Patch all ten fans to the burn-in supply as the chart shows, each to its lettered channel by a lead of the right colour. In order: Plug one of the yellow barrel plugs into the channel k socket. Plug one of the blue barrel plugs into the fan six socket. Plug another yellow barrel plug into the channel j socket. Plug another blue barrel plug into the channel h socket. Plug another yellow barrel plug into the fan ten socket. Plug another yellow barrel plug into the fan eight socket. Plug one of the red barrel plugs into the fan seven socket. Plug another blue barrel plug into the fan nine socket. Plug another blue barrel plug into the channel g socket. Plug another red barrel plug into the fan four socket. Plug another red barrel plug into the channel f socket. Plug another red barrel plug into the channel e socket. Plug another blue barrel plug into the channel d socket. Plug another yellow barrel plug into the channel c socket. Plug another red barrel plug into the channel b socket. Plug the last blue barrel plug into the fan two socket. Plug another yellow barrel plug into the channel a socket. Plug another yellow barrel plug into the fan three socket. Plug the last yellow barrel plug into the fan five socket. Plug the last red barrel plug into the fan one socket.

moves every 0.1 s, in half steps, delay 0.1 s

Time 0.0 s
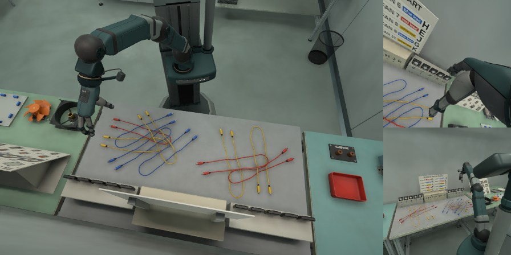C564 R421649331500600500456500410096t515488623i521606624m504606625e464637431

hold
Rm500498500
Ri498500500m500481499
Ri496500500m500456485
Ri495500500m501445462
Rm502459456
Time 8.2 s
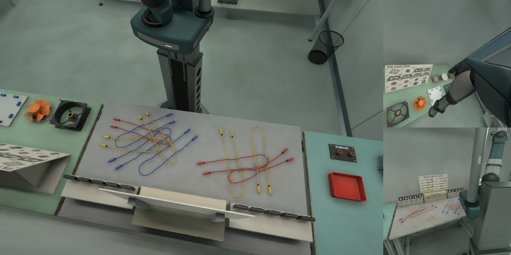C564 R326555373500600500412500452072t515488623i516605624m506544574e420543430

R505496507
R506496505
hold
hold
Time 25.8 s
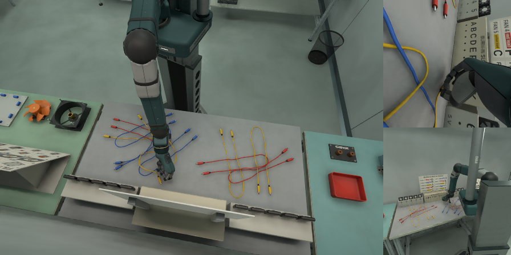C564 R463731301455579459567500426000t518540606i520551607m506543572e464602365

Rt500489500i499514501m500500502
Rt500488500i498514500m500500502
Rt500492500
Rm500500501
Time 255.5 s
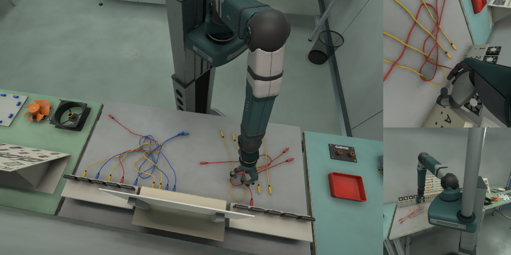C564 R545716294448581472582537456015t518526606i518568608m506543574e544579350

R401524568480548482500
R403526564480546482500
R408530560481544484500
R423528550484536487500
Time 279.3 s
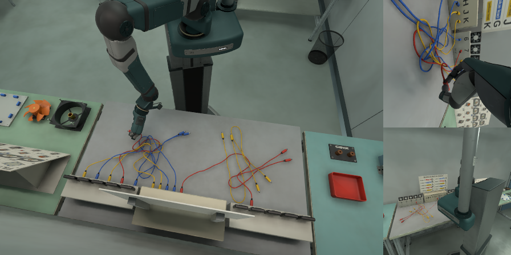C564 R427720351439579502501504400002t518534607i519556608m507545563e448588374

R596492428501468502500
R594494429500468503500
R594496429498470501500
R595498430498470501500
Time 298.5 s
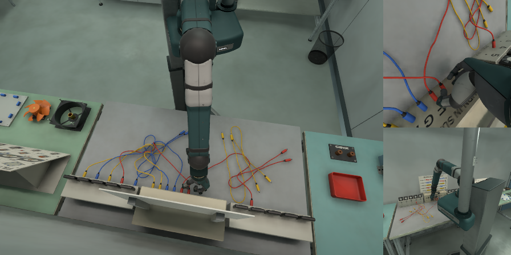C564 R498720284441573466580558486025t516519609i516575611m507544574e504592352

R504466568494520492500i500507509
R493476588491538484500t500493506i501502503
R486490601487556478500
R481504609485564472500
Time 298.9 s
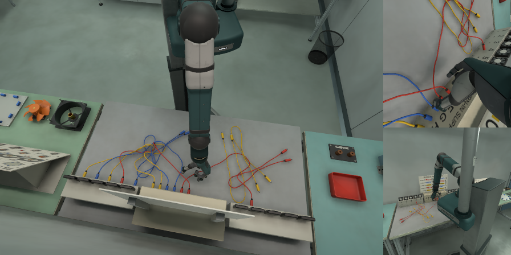C564 R498714304442578476579547460046t515505624i515589624m507544574e504577358

R479510613484566470500t500499500
R478514614482566468500
R476518612481566467500
R478520601482560468500
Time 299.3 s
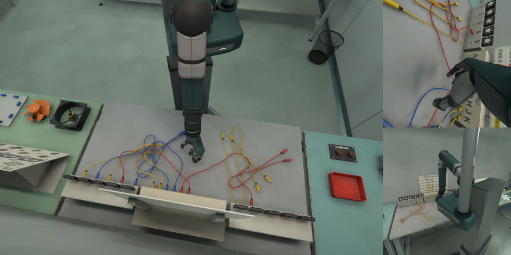C564 R495717326452587490561525425047t515504624i515589625m507544574e501574359

R481520587486550473500
R484520570489540478500
R486518556490532483500
R490514544492526486500
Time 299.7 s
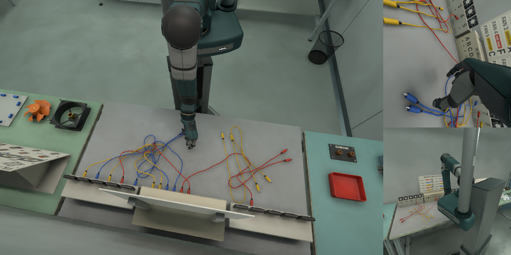C564 R492721344468594495533506406048t515504624i515589625m507544574e495580357

R491512533495520489500
R493508522495512493500
R495506513498508497500
R497504507
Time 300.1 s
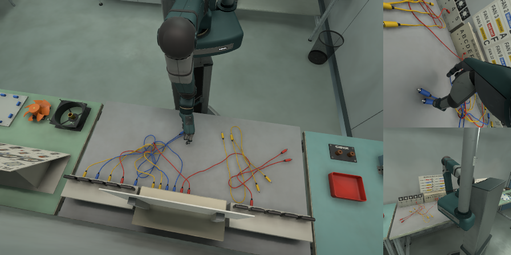C564 R491723350474596495520500402048t515504624i515589625m507544574e491587355

hold
R500500500500500500500
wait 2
R508510494500492503500
R517522490499486506500
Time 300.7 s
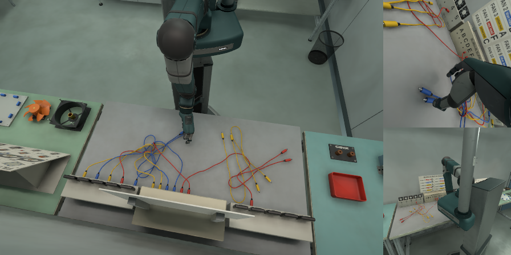C564 R491724350474596495521500402048t515504624i515589625m507544574e492588354

R516528488497486507500
R513530491498490504500
R507526495
R503520498
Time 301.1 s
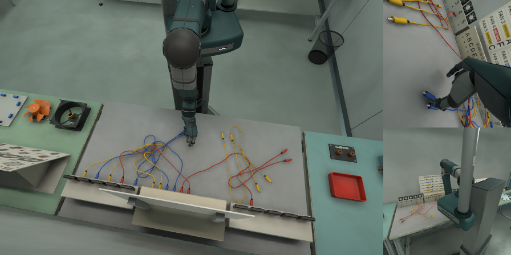C564 R494729348471595491529500404048t515504624i515589625m507544574e494593352

R504512492500498500500
R506506484t498501500
R505502479500498500500t501501500
R507498478500498500500
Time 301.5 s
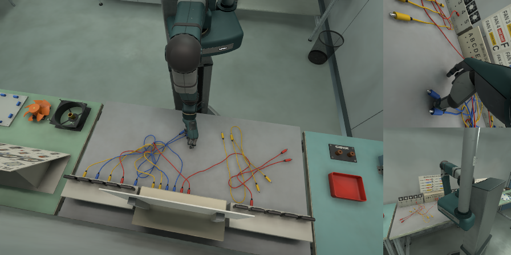C564 R495732346471595491530500405048t514504623i515589625m507544574e496596352

R505496479t501500500
R503492483500498500500t501502498i500497495
R501480494500500500500t501508492i501489483
R497472510500502500500t501511484i501489484
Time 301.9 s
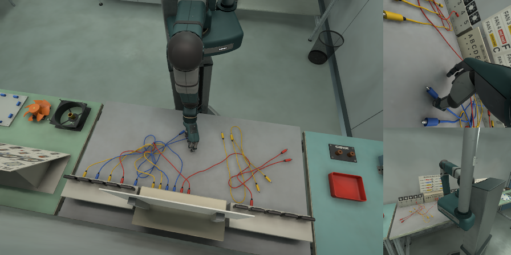C564 R495731342471595491531500405044t516505622i516586622m507544574e497593352

R488480525500504500500t500510485i501491489
R483494534500506500500t500509491i501491497
R480502538500508500500t500509497i500494500
R481502535500508500500t500505499i500495500
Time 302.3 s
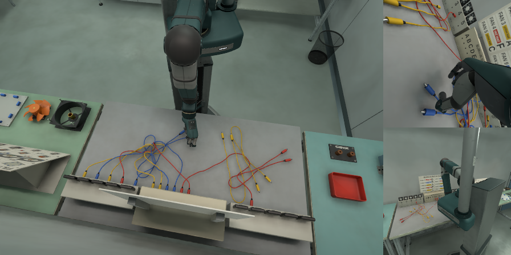C564 R493727347471595491529500404026t516517607i517574608m507544574e494591353

R485502528500506500500
R491502519
Rt500501500
R497500502
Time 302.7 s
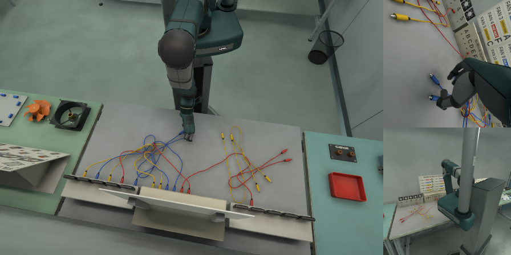C564 R490728353471595493525500403019t516522606i517569608m507544574e491594353

Rt501502500
Rt500501499i500497499
Rt501501500i500499500
hold
Ri500501500
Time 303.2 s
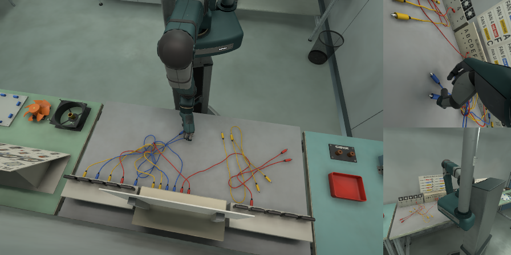C564 R490728353471595493524500403016t517525606i517568608m507544574e491594353

hold
R500500500499502498500i500499500
R503504498501506494500t500502499i501497499m500500499
R507510495502512489500t499500500i500500501m500500501
R510516493502520482500t500501500i500501500
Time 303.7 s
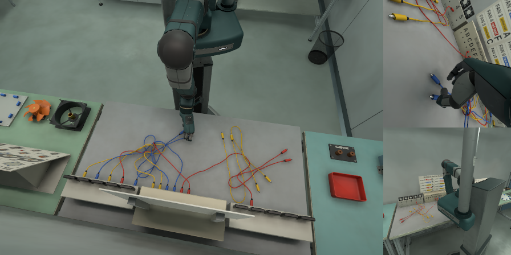C564 R491729353474597494520499402014t517526606i518566607m507544574e491594353

R513520494504524478500
R510526493505520482500
R507530495502514489500
R503526498
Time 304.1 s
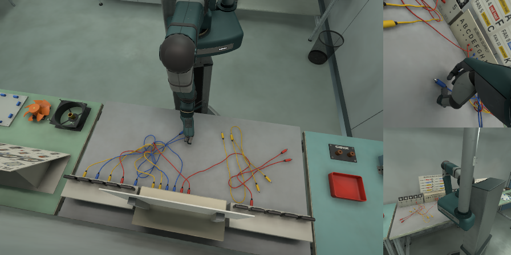C564 R493734351487599499505500400014t517526606i517568608m507544575e492598352

R503518500500502497500t500505500i500495500
hold
R500502500i500495500
Ri500495500
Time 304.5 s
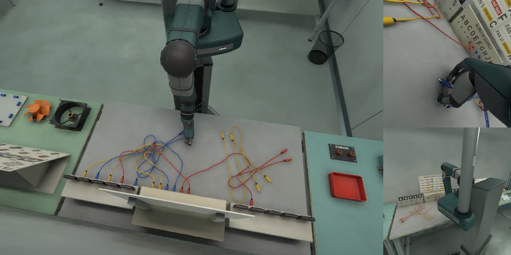C564 R494737351488599500504500400008t517531606i518563607m507544575e492600351

Rt500501500
Rt500501500i500496501
Rt500503500i500496501
Rt500504500i500496501
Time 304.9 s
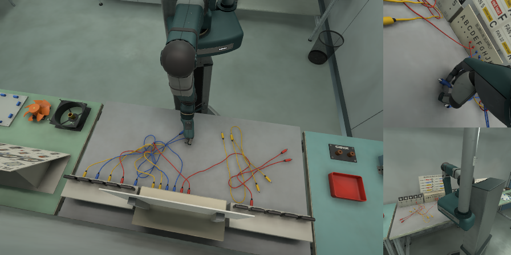C564 R494737351488599500504500400004t517532606i518559608m507544575e492600351

Rt500504500i500495500
Rt500500499i500499499m500500499
Rt501501498i501498498m500500497
R501502502499506496500
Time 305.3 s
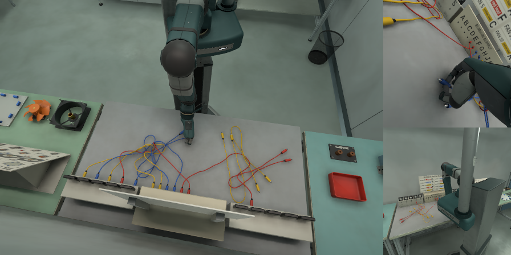C564 R494737351488599500504500400002t517533606i519557607m507544574e492600351

R503500500499514488500t500503499i500497499m500500497
R503500500499524481500m500500497
R506500501498532477500i500497499m500500497
R507500500495540472500m500500497
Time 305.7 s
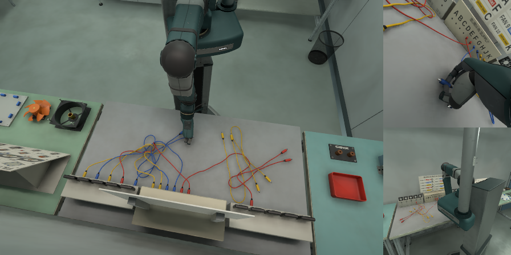C564 R495737351500600500487500401002t517534606i518557608m507544570e491601351

R509502499491544467500t501502499m500500497
R509502499489544466500
R509502499486544466500
R506502498483542466500
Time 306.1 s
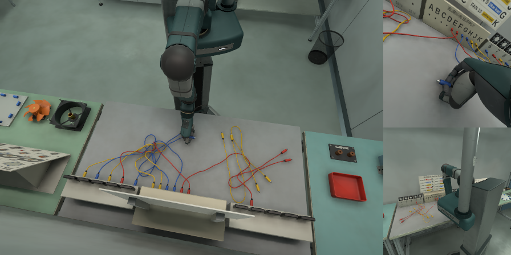C564 R498737351521597490459499409001t518534606i518557608m507544567e491604351

R506502498480540468500
R505502497479532471500
R505502497480526475500
R503502498482520481500
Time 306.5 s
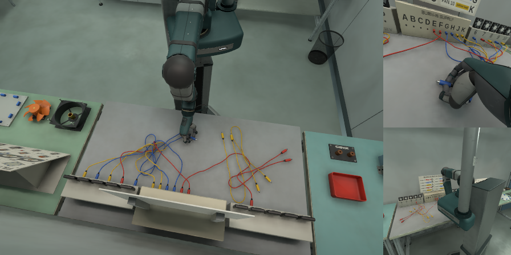C564 R500737349538586466434500425001t518534606i519557607m507544567e491614350

R502502499485514486500
R500502500490510490500
R500502500495506493500
R500502500498502497500
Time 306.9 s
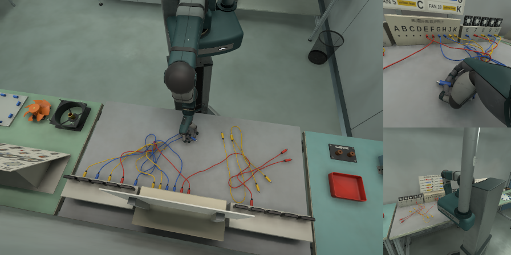C564 R500737349542580457428500430001t518534606i518557608m507544567e492619351

Ri500498499
Rm500500501
Ri500497499
Rm499500500
Rm500500499
Rt500503498i501496498
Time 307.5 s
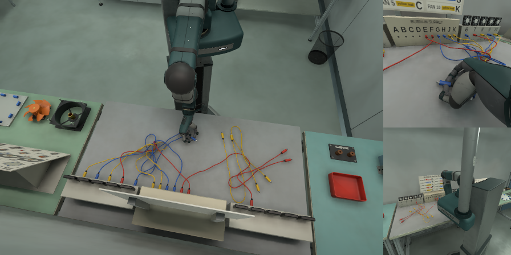C564 R500737349543579456428500431001t518534606i518557607m506544567e492620351

Rt501508496i502492496
R500498500t501513493i502487493
R500486500t501512494m500501498
R502470496t501508496i500493496m500500497
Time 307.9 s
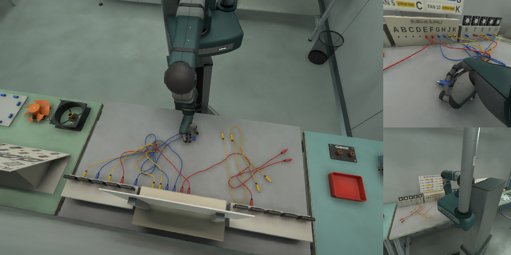C564 R500736349543579456428500430000t517534606i522556607m507544566e492619351

R513458476500496500500t502506497i497496498m500500497
R525454453499490498500m500501498
R540462428499488498500
R550472411499486498500
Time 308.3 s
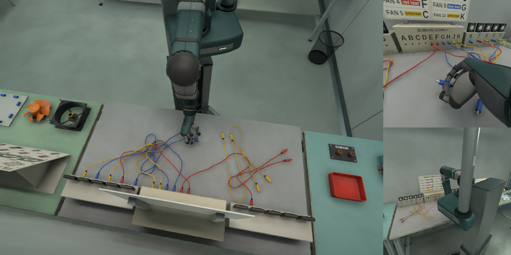C564 R506727339546579459432500426001t518534606i520556607m507545563e497605350

R554480403497484500500t501507497i500494497
R556486402497486500500t502509496i501493496
R556490402499488498500t502510495i501491495
R556492399499490498500t502511494
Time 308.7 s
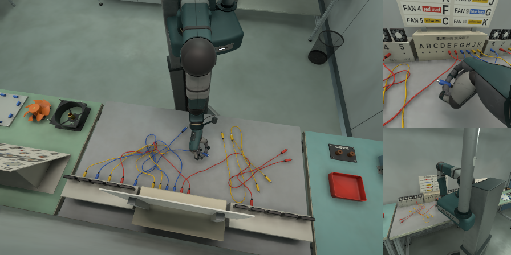C564 R518723318550578462440500420001t518535606i519556607m507545563e507597351

R557496401499490498500t502513493i502489494
R557500401498492497500t502514492i503488493
R554506403498494497500
R547510411501496494500t501515492i503486492
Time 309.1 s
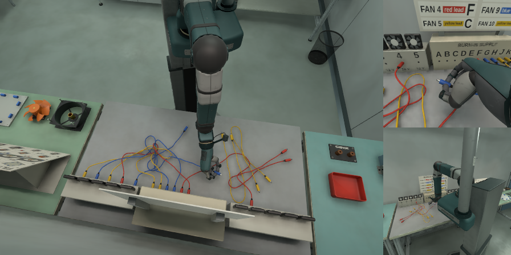C564 R530724296555576465446500416000t519535606i519556607m507545563e513598352

R523506439510510483500
R499502471521528471500
R481498491528540463500
R477498499531546461500
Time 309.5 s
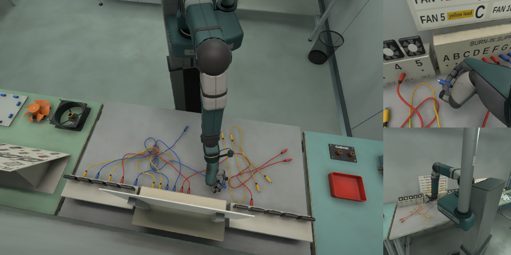C564 R533724288563569465434523428000t518535606i519556608m507545563e514599352

R477498502531550461500
R477498502531552464500
R478498503532552465500
R480496502530554466500
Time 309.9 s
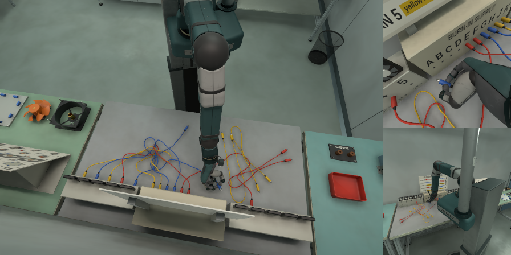C564 R529724288566561456425552460000t518535606i519556608m507545563e513595352

R480496502528554470500
R481496501527552476500
R484498502523544481500
R488500501518536485500
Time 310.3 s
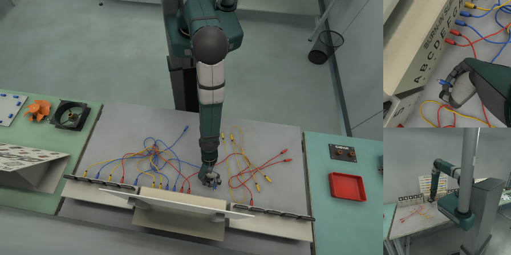C564 R525723288559558443431572502000t518535606i519556608m507545563e512592353

R491504491513526491500t501513493i503488493
R492510486508518494500t501509496i502491496m500500499
R494514485505510497500t500506497i501493497
R496512488
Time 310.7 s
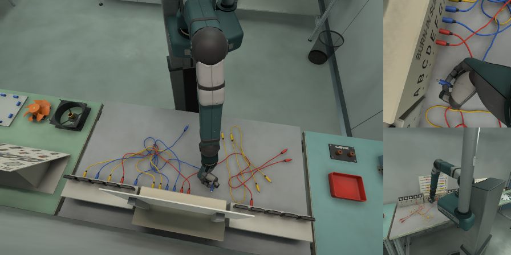C564 R523724286552559438438576521000t518535606i519556608m507545562e511592353

hold
R499500498500500500500m500500501
hold
hold
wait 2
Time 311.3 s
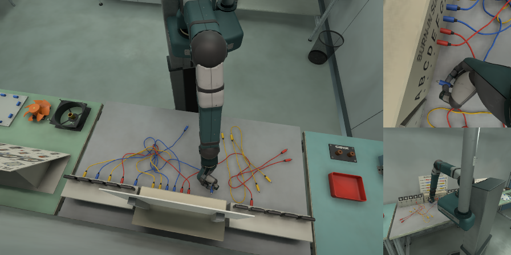C564 R523726285552560438438576521001t518535606i519556608m507545563e511594352

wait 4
R497500492504498502500
R496500483507496503500
R495500482508496504500
R493498483507496503500
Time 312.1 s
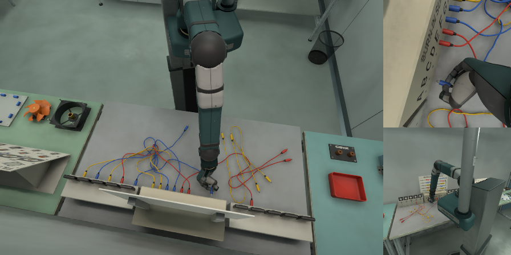C564 R522726283552562441437574523001t518535606i519556608m507545563e511596352

R494498485504498502500
R498498487
R497500490
R496500488
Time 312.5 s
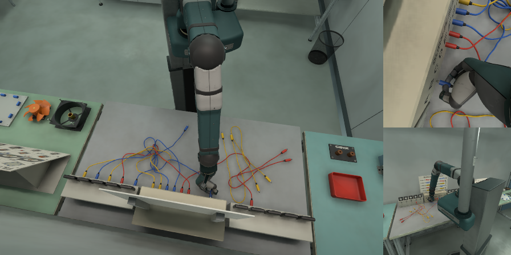C564 R521725280552564444436573524001t518535606i519556608m507545563e510597352

R497500490
R499498488t502508496i502492495
Rt502510496i502491495
Rt503511495i502490494
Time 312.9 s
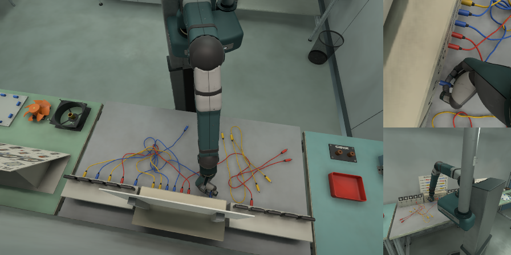C564 R521725278552564444436573524001t517535606i519556608m507545563e510598352

Rt503512494i502489493
Rt503514493i502487492
Rt503515492i503486492
hold
